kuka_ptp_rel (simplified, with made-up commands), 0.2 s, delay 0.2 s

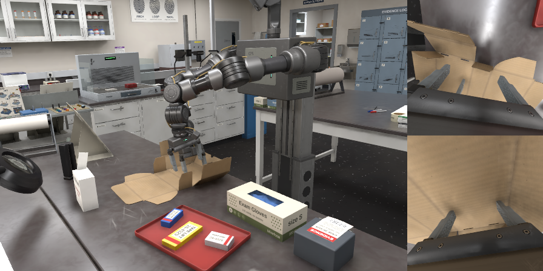R joints 71 13 -105 82 -51 -8 63, 494 -20 17, -1 33 -94, -100 -3 0, 94. L joints 87 -4 -118 46 -74 25 54, 589 82 117, -17 0 -99, 98 2 -17, 110. Torso joints 939. Base. Camera 1174 1160 582, -50 -82 -28, -84 53 -4

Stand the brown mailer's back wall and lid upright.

R: PTP_REL {A1 0.00, A2 0.06, A3 0.00, A4 0.17, A5 0.01, A6 -0.12, A7 0.06}
R: GRIP(93.9)
L: PTP_REL {A1 -2.77, A2 -1.42, A3 -1.77, A4 -3.85, A5 1.74, A6 0.67, A7 -1.04}
